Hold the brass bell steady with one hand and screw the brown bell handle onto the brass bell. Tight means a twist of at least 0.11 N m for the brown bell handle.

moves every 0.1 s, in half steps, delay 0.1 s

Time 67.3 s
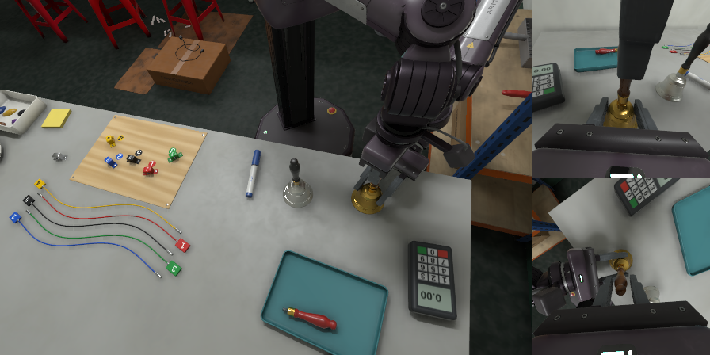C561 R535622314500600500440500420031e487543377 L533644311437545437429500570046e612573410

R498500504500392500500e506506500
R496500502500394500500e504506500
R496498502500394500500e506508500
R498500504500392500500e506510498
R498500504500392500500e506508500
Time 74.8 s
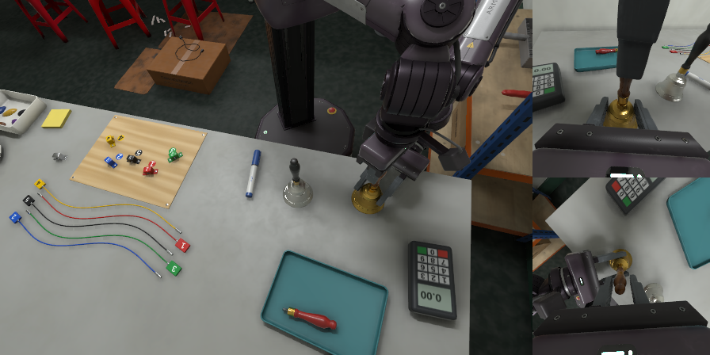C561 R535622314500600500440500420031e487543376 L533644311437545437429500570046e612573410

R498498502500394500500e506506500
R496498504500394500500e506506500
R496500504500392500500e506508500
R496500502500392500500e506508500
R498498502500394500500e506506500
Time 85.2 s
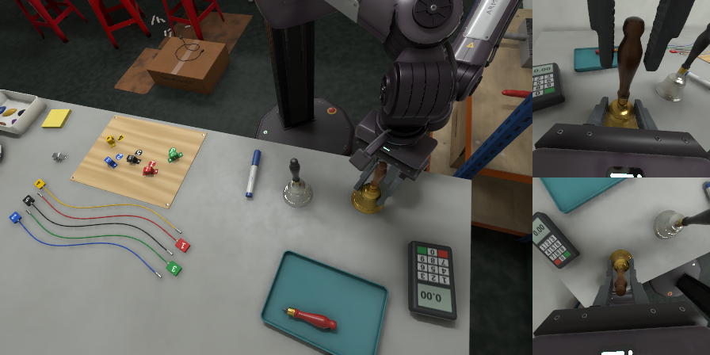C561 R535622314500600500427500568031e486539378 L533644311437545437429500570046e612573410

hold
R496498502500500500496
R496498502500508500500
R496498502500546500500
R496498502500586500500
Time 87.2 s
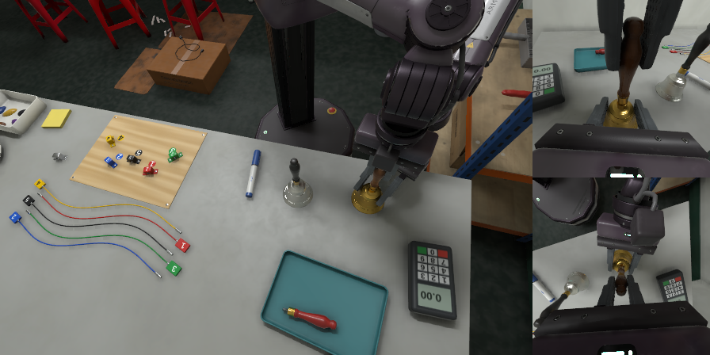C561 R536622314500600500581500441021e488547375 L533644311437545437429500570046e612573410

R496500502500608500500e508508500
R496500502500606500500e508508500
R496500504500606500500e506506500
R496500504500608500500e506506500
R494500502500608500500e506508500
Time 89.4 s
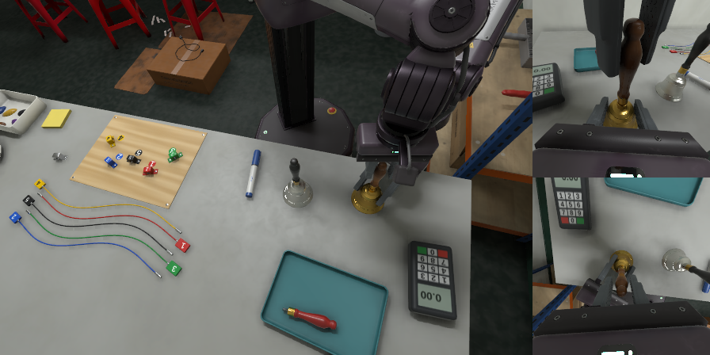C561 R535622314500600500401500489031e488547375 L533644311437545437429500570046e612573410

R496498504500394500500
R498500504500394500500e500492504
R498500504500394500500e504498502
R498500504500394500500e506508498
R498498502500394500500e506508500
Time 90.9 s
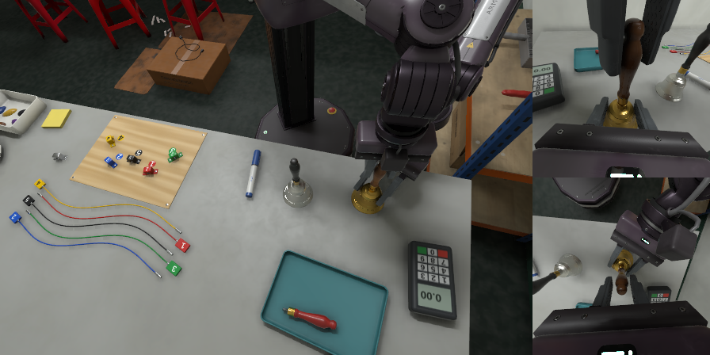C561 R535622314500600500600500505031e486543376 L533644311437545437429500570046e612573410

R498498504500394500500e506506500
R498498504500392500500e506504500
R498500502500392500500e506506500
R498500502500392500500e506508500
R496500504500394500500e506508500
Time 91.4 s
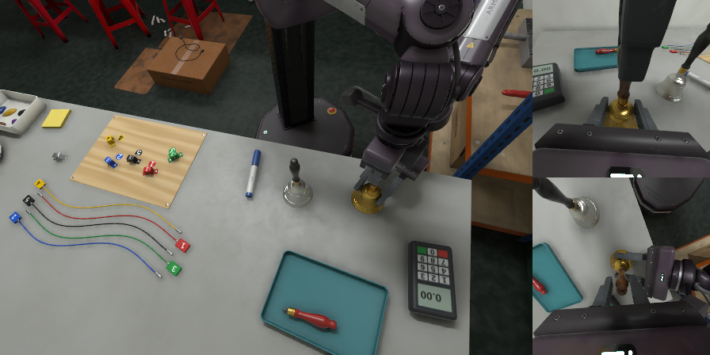C561 R535622314500600500547500588031e486542377 L533644311437545437429500570046e612573410

R496498504500394500500e506508498
R498498502500392500500e506508498
R498500502500392500500e506506500
R498500504502392500500e506504502
R496498502502402500500
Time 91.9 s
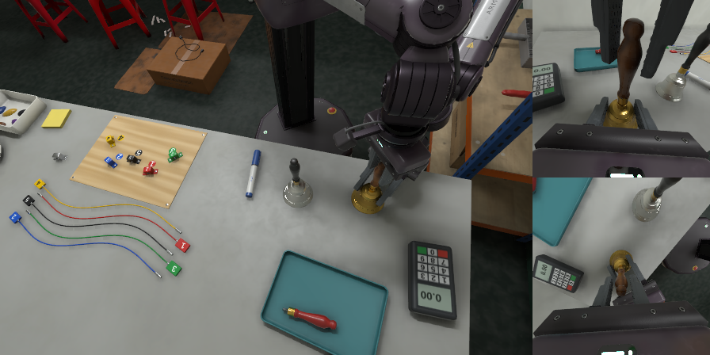C561 R535622314500600500457500590031e486542377 L533644311437545437429500570046e612573410

R496500502500440500500
R498500504500480500500
hold
R498500502500500500488
hold
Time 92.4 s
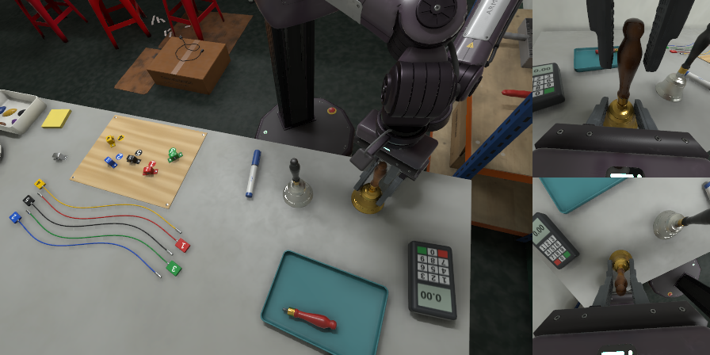C561 R535622314500600500427499568031e486540378 L533644311437545437429500570046e612573410

hold
hold
R498498504500508498496
R498498504500546498500
R498498504500586500500
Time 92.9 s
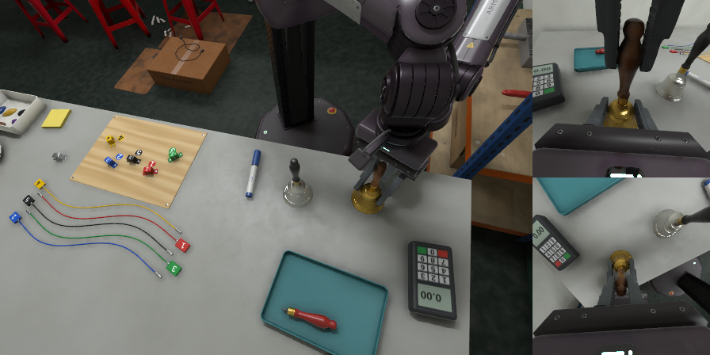C561 R535622314500600500432500573021e486540378 L533644311437545437429500570046e612573410

R498498502500604500500
R498498502500606500500
R496500502498606500500
R496500502498608500500e508518496
R496500502500608500500e504510500
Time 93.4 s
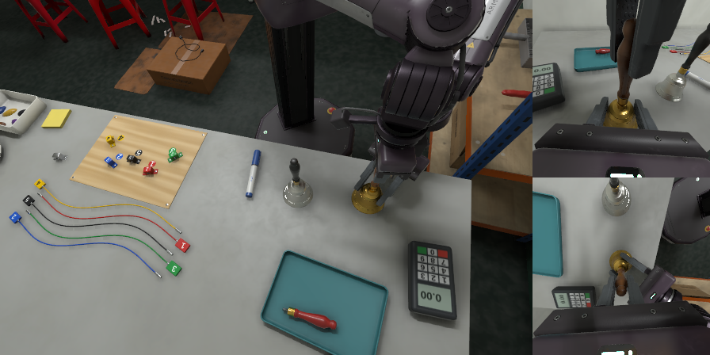C561 R535622314500600500524500597021e488547375 L533644311437545437429500570046e612573410

R496500502500606500500e506510500
R496500502498606500500e506506500
R496500502498606500500e506504500
R496500500500606500500e506508500
R496500500500608500500e510508500
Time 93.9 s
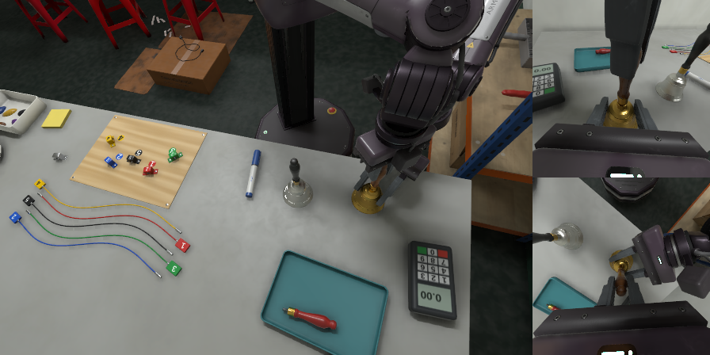C561 R536622314500600501598499520021e487547375 L533644311437545437429500570046e612573410

R496500502498608502500e508506502
R496500502498606502500e508506502
R494500502500606500500e508508500
R494500502500608500500e508508500
R494500502500608500500e508506500
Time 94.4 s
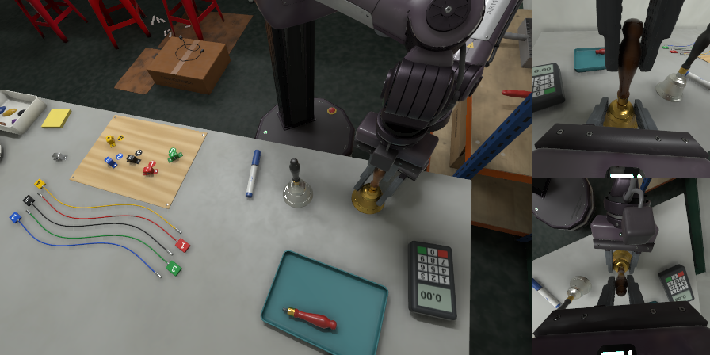C561 R536622314500600500567500426021e488547375 L533644311437545436429500570046e612573410

R494500502500606500500e508508500
R494500504500606500500e506506500
R494500504500608502500e506504502
R494500504500608500500e508506500
R494500504500606500500e508512498
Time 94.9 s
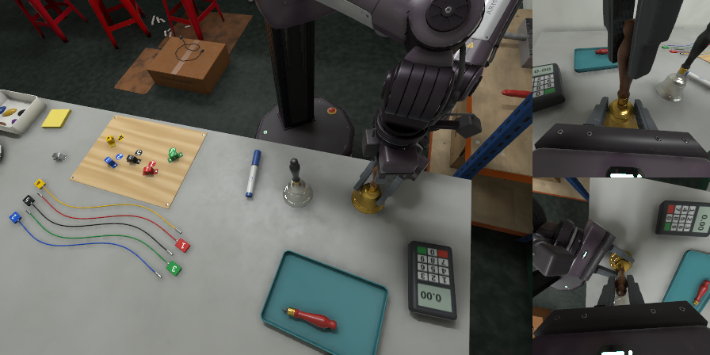C561 R536622314500600500481500402021e488547375 L533644311437545436429500570046e612573410

R494500504500606500500e508508500
R494500504500608500500e508506500
R494500504500608500500e508506500
R494500504500606500500e510508500
R496500504500606502500
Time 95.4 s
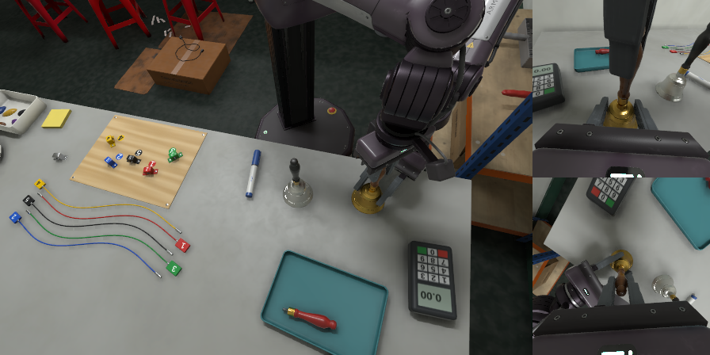C561 R536622314500600500403500475021e488547375 L533644311437545437429500570046e612573410

R496500504500600502510e516522501
R496500504498564500500
R494500504500524500500
hold
hold
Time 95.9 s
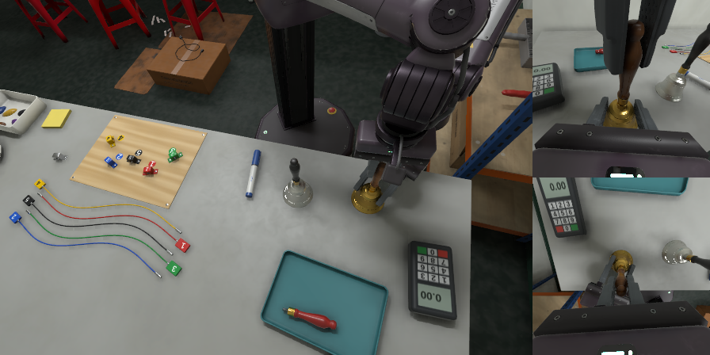C561 R535622314500600501403500524031e490550375 L533644311437545437429500570046e612573410

hold
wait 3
R498500506498454500500
R498500506498410500500
R494498504500396500500
R496498504502394500500
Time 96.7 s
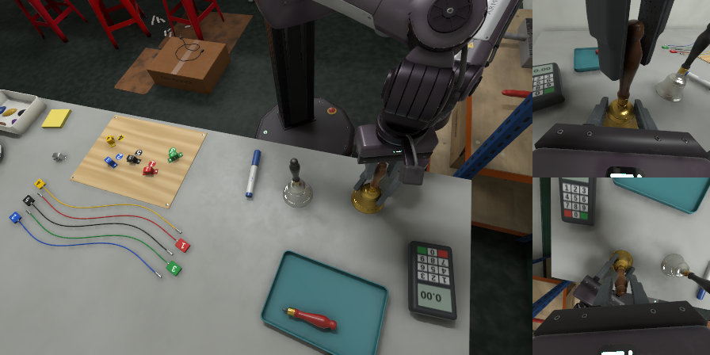C561 R535623314500600500402499480031e487546375 L533644311437545437429500570046e612573410

R498498504500392500500
R498500504500392498500e502502500
R496500502500394498500
R498500502500394500500e506506500
R496498502500394500500e510514499
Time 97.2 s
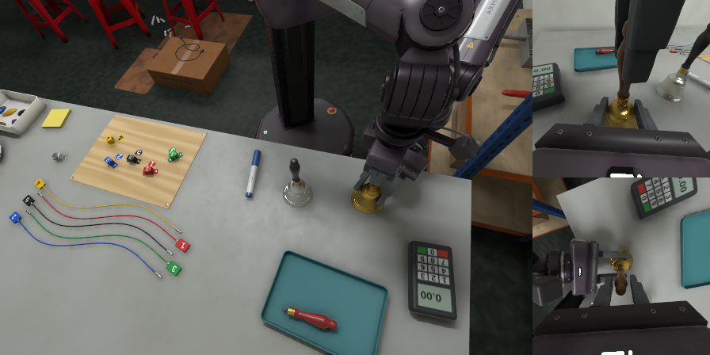C561 R535623314500600500467500406031e486543376 L533644311437545437429500570046e612573410

R498498502500394500500e508510500
R498500502500392500500e506504502
R498498504498392500500e504508498
R498498504498394500500e506510498
R496500502500394500500e508506500
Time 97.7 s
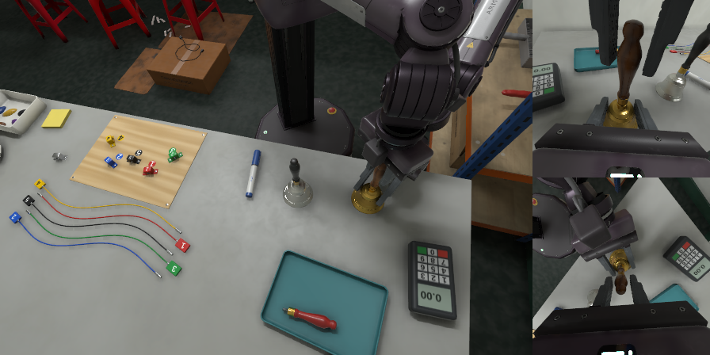C561 R535622314500600500564500423031e486543376 L533644311437545437429500570046e612573410

R496500504500392500500e508510498
R496498504500392500500
R498500502500392500500e508504502
R498498502500392500500e508508500
R498500504500394500500e506510498
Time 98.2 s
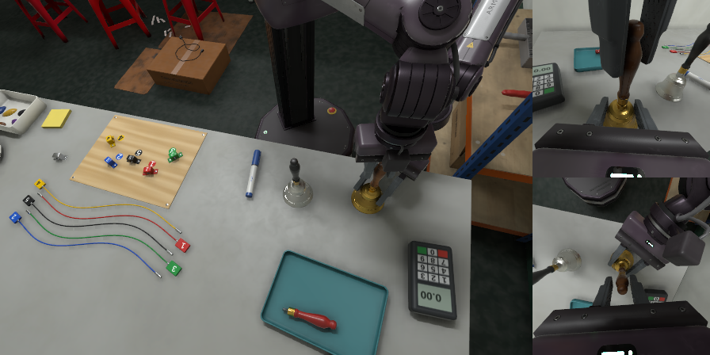C561 R535622314500600500600500505031e486543377 L533644311437545437429500570046e612573410

R498498504500394500500e506508500
R498500502500392500500e506506500
R498498502500392500500e506506500
R496498504500394500500e506508498
R496500504500394500500e506510498
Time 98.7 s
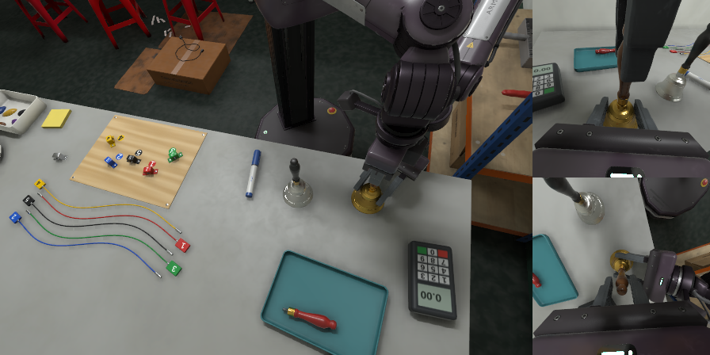C561 R535622314500600500547500588031e487542377 L533644311437545437429500570046e612573410

R498500502500392500500e506506500
R498500502500392500500e506508500
R498498502500394500500
R496498502500400500500
R496498504500438500500
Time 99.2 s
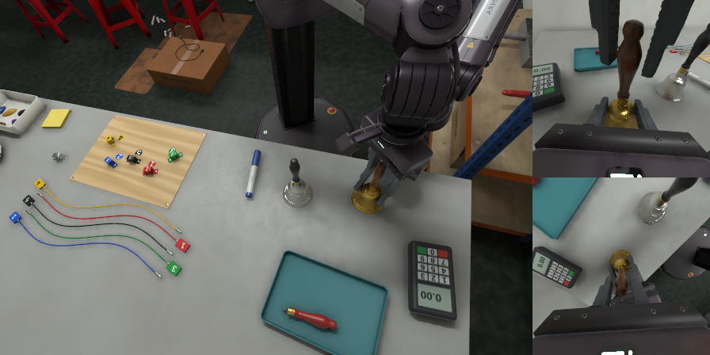C561 R535622314500600500448500586031e486542377 L533644311437545437429500570046e612573410

hold
hold
R498500502502500500488
hold
hold
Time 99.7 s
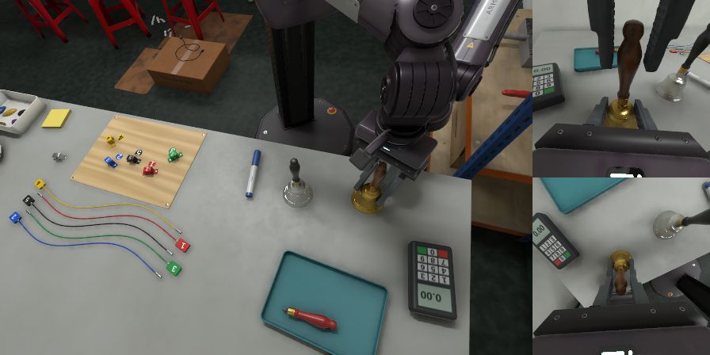C561 R535622314500600500427500568031e486540378 L533644311437545437429500570046e612573410

hold
hold
R498498504498502500496
hold
R496498502500500498500
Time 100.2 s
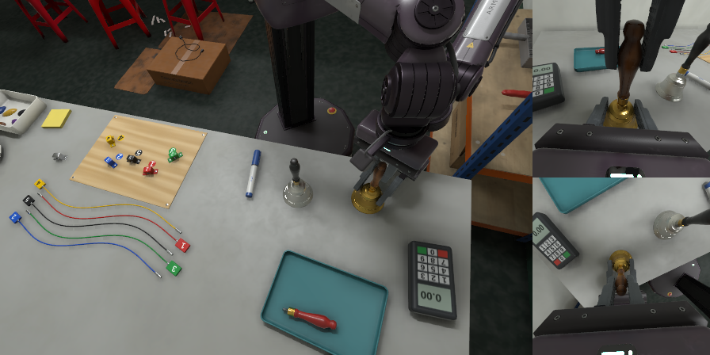C561 R535622314499600500427500569021e486539378 L533644311437545437429500570046e612573410

R496498502500506498500
R498498502500546500500e510526491
R498498502500586500500
R498498502500604500500
R498498502498606500500
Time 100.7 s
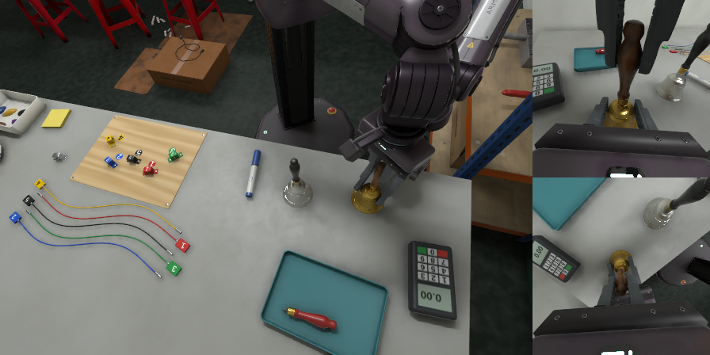C561 R535622314500600501464499593021e487544376 L533644311437545437429500570046e612573410

R496498502498606500500
R496498502500606500500e508518498
R496500502500606500500e508506502
R496500502498606500500e504506500
R496500502498608500500e502508498
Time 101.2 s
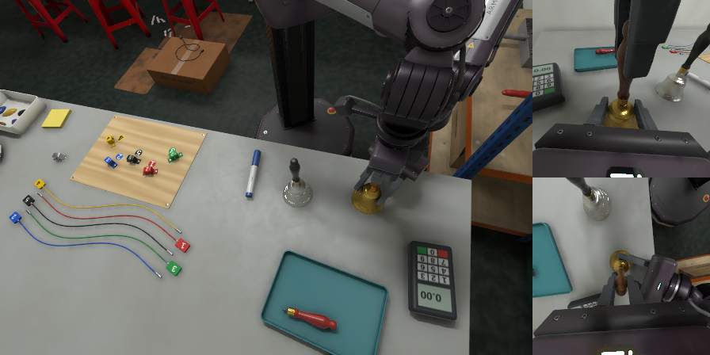C561 R535622314500600501561499579021e488547375 L533644311437545437429500570046e612573410

R496500502498608500500e506504500
R496500502500606500500e510502502
R496500502500606500500e508508500
R496500502498608502500e508510500
R496500502498608502500e508506502
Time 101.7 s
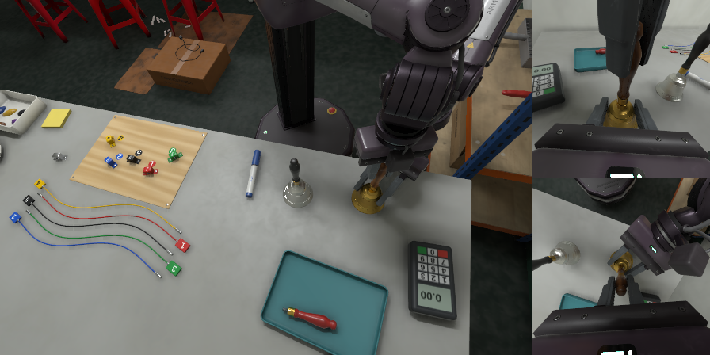C561 R536622314500600500599500489021e488547375 L533644311437545437429500570046e612573410

R494500502500606500500e508508500
R494500502500606500500e508510500
R494500502500608500500e508506500
R496500502500608500500e506506500 L502502502
R496500502500606500500e506508500
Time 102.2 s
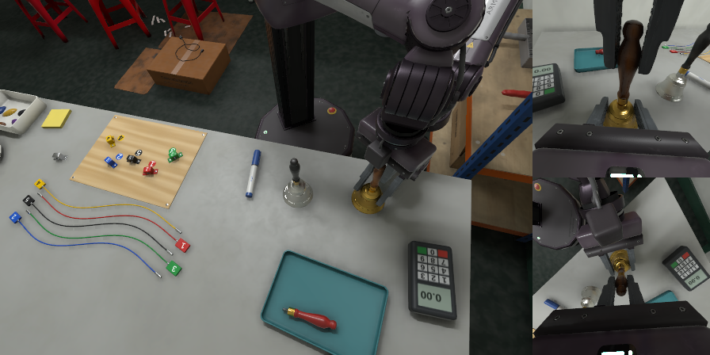C561 R536622314500600500541500409021e488547375 L533644311437545436429500570046e612573410

R496500504500606500500e508508500
R494500504498608502500e504508500
R494500504500608500500e506506500
R494500504500606500500e506506500
R494500504500606500500e508508500
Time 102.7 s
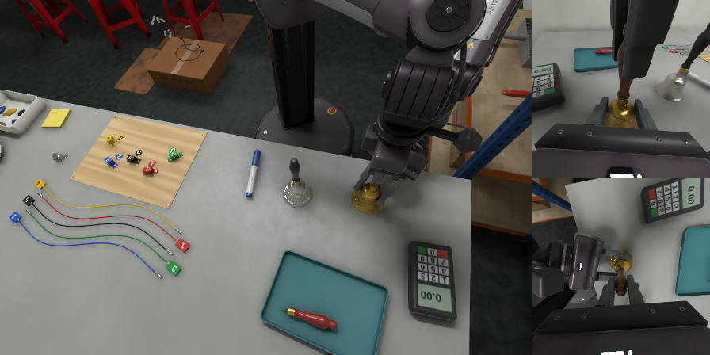C561 R536622314500600500443500418021e488547375 L533644311437545436429500570046e612573410

R494500504500606500500e508508500
R496500504500608500500e510510500
R496500504500608500500e512518499
R496500504500600500510
R496500504500562500500e514518501
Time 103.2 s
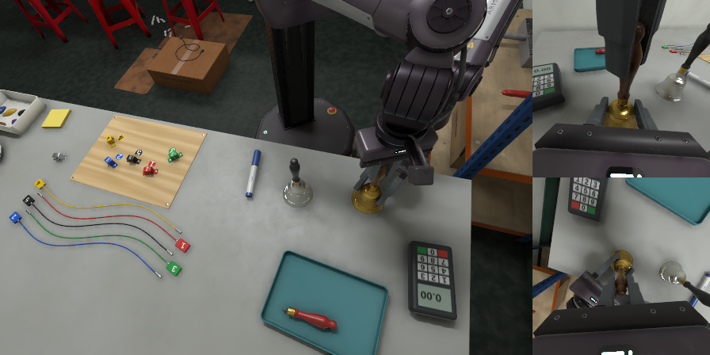C561 R536622314500600500400500505021e489550375 L533644311437545437429500570046e612573410

R496500504500524500500
hold
hold
hold
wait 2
R496500506500454500500
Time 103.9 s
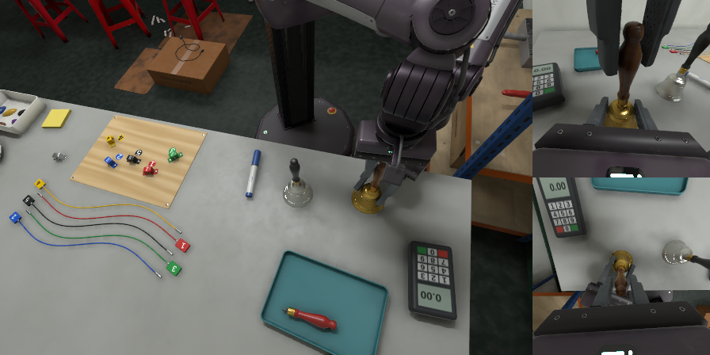C561 R536623314500600500403500525031e489550375 L533644311437545437429500570046e612573410

R496500506498408500500
R496498504498394500500e492472508
R496498504500394500500
R496500504500394500500e504498502
R496500504500394500500
